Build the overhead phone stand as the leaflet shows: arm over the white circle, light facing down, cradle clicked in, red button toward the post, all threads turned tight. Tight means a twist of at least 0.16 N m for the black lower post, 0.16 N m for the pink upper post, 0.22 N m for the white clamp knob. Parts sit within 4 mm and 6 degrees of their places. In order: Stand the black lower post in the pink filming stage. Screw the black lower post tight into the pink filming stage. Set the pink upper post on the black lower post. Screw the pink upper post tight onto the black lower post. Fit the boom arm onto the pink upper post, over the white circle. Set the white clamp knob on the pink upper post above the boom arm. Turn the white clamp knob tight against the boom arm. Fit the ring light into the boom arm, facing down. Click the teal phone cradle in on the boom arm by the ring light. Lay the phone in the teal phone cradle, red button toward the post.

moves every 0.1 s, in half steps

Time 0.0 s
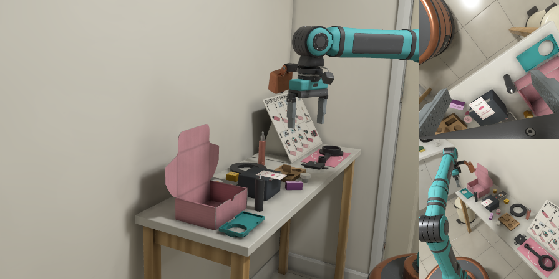C514 R569567564500600500419500442110

R503498500
E503510
E510535
E521569
E530600
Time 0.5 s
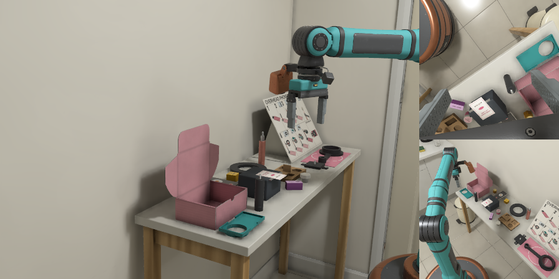C514 R569567564500600500419500442110

E535617
E534615
E527592
E517557
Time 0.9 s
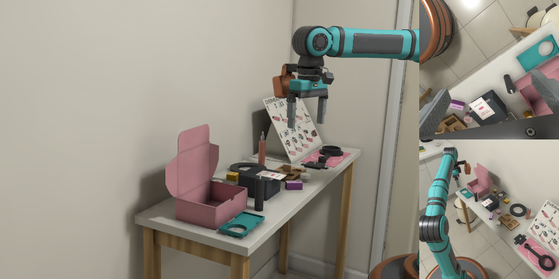C514 R569567564500600500419500442110

hold
hold
hold
hold
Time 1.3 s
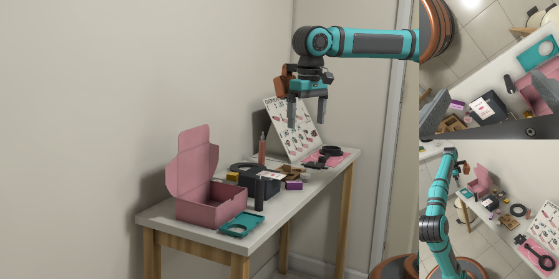C514 R569567564500600500419500442110

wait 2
R497506505500496500460
R487518511500492500460
R471544523500482500460
R454568536500474500470
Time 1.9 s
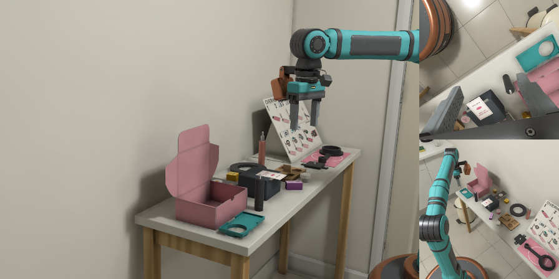C514 R568569565500600500420500440074

R435594551500466500500
R423612561500458500500
R415622566500454503500
R414624566500452503500
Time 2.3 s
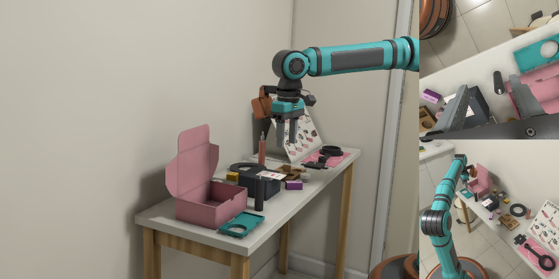C514 R555586574501600500435500424054

R420616563500456503500
R429602555501462502500
R446576542501472502500
R466550529501480502500
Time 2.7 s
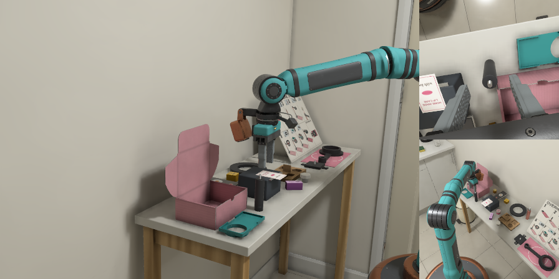C514 R543604583500600500454500411054

R483526515
hold
R498502501500498500500
R500498500
